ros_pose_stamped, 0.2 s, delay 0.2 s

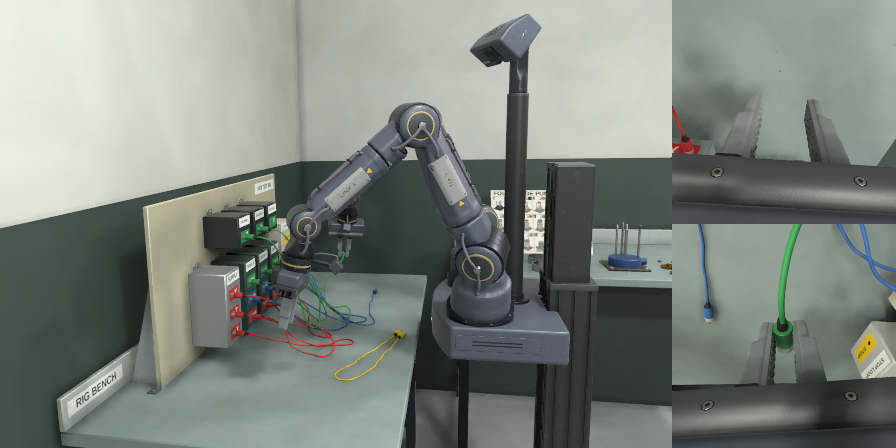R 477 -279 176, 17 -33 -93, 96 27 8, 14. L 486 358 164, 21 0 -98, 0 100 0, 34. Base. Camera 137 1500 574, 20 -97 -16, -98 -20 -2
right_pose: {position: {x: 0.4772, y: -0.2794, z: 0.1764}, orientation: {x: 0.600, y: 0.778, z: -0.078, w: 0.169}}
right_gripper: {position: 0.0137}
left_pose: {position: {x: 0.4860, y: 0.3578, z: 0.1639}, orientation: {x: -0.001, y: 0.994, z: 0.000, w: 0.106}}
left_gripper: {position: 0.0341}
base: {forward: 0.0000, left: 0.0000, turn_left: 0.000}

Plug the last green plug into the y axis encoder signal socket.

right_pose: {position: {x: 0.5194, y: -0.2044, z: 0.2572}, orientation: {x: 0.328, y: 0.925, z: 0.010, w: 0.194}}
right_gripper: {position: 0.0000}
left_pose: {position: {x: 0.4861, y: 0.3575, z: 0.1639}, orientation: {x: -0.001, y: 0.994, z: 0.000, w: 0.106}}
